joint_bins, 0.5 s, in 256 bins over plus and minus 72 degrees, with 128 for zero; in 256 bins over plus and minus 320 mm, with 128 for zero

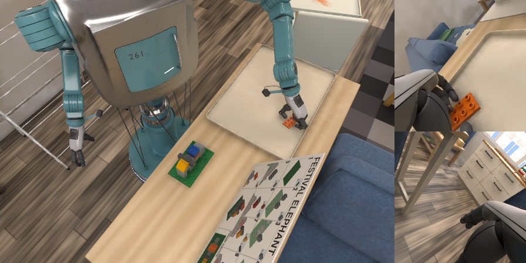R joints -56 -12 19 118 -8 -22 31, 90 -347 695, 0 0 -100, 77 -64 0, 96, tips 15 -12 123, 21 106 124, 4 106 125. L joints 17 66 -43 102 24 -44 61, 439 407 780, -1 0 -100, -98 -18 1, 26, tips 17 -18 106, 17 -75 107, 6 -44 75. Torso joints 331. Base. Camera 754 -171 1658, -46 24 -86, 50 87 -3

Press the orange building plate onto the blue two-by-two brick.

128 128 128 128 128 128 128 255 128 128 128 128 128 128 128 128 128 128 128 128 128 128 128 128 52 128 126 128 128 130 128 128 128 128 128 128 128 128
